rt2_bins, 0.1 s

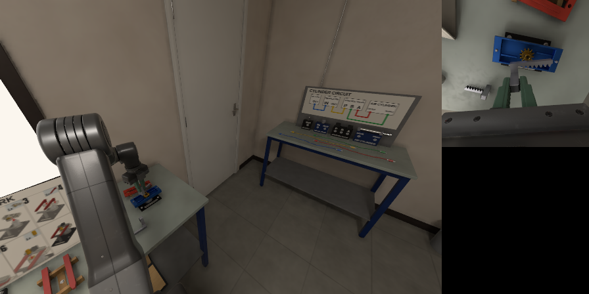R 606 -179 135, 0 0 -100, 36 -93 0, 15. Base. Camera -103 -64 713, 62 -61 -49, -70 -72 0

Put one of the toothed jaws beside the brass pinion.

0 133 135 121 128 128 116 255 128 128 128
